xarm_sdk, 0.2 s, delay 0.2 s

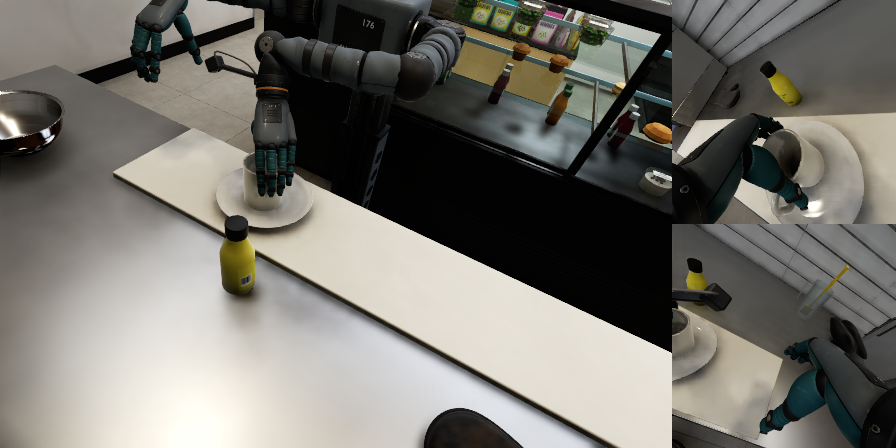R 448 -241 209, 0 14 -99, 100 -5 -1, 96, tips 15 -13 123, 21 106 124, 4 106 125, -13 107 122, -28 104 102. L 494 11 99, 0 0 -100, -79 -62 0, 96, tips 16 12 123, 21 -106 124, 4 -106 125, -13 -107 122, -28 -105 102. Camera 1007 371 575, -68 -25 -69, -47 87 15
right.set_servo_cartesian([447.7, -241.4, 209.1, -179.4, -8.2, 86.9])
right.set_gripper_position(850)
right.move_thumb(15.3, -12.5, 122.9)
right.move_index(21.4, 105.9, 124.2)
right.move_middle(4.0, 106.3, 125.3)
right.move_ring(-12.5, 106.7, 121.6)
right.move_little(-28.1, 104.4, 102.2)
left.set_servo_cartesian([493.7, 11.3, 99.1, 179.9, 0.1, -51.8])
left.set_gripper_position(850)
left.move_thumb(15.6, 12.4, 122.8)
left.move_index(20.7, -106.2, 123.8)
left.move_middle(3.8, -106.2, 125.5)
left.move_ring(-12.6, -106.8, 121.8)
left.move_little(-28.2, -105.0, 101.8)

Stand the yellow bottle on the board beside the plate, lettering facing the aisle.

right.set_servo_cartesian([447.7, -241.5, 209.2, -179.4, -8.2, 86.9])
right.move_thumb(14.9, -12.0, 123.1)
right.move_index(21.1, 105.6, 124.3)
right.move_ring(-12.6, 106.7, 121.6)
left.set_servo_cartesian([495.3, 11.4, 128.5, 179.9, 0.1, -51.8])
left.set_gripper_position(710)
left.move_thumb(14.9, -1.5, 124.2)
left.move_index(20.7, -90.2, 125.8)
left.move_middle(3.8, -95.2, 125.5)
left.move_ring(-12.6, -95.8, 121.8)
left.move_little(-28.2, -96.0, 106.8)
